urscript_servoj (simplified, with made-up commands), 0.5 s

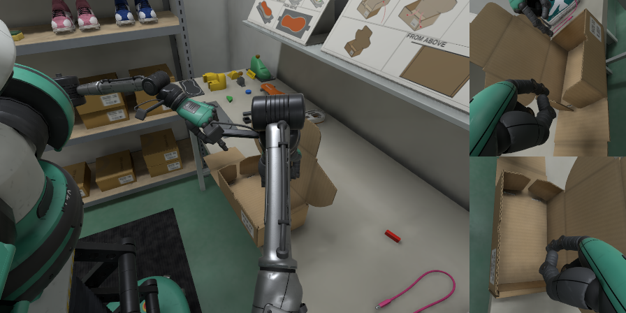R joints 78 33 -56 103 70 -97 -2, 495 -80 979, -6 -33 -94, 49 82 -31, 0, tips 33 78 95, 29 110 121, 5 40 64, -10 38 59, -22 38 54. L joints 2 73 5 133 80 -47 -22, 446 205 942, 33 -7 -94, -52 82 -24, 0, tips 32 -77 94, 28 -110 121, 5 -40 64, -10 -37 59, -22 -38 54. Torso joints 219. Base. Camera 305 -367 1371, 27 72 -64, 92 -38 -4
right: servoj([1.3639, 0.5718, -0.9692, 1.7978, 1.2298, -1.6869, -0.0402])
right: rq_move(255)
right: set_thumb([0.033, 0.078, 0.095])
right: set_index([0.029, 0.110, 0.121])
right: set_middle([0.005, 0.040, 0.064])
right: set_ring([-0.010, 0.038, 0.059])
right: set_little([-0.022, 0.038, 0.054])
left: servoj([0.0431, 1.2819, 0.0840, 2.3241, 1.4022, -0.8275, -0.3766])
left: rq_move(255)
left: set_thumb([0.032, -0.077, 0.094])
left: set_index([0.028, -0.110, 0.121])
left: set_middle([0.005, -0.040, 0.064])
left: set_ring([-0.010, -0.037, 0.059])
left: set_little([-0.022, -0.038, 0.054])
set_torso([0.219])
set_base([0.000, 0.000, 0.0000])

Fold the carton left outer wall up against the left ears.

right: servoj([1.3537, 0.4715, -1.0783, 1.7512, 1.0961, -1.7086, 0.1218])
right: set_index([0.029, 0.110, 0.122])
right: set_little([-0.023, 0.037, 0.055])
left: servoj([-0.4485, 0.7593, 0.4502, 2.2883, 1.7019, -0.7969, -1.2656])
left: set_thumb([0.032, -0.078, 0.094])
left: set_little([-0.022, -0.037, 0.055])
set_base([0.000, 0.000, 0.0003])
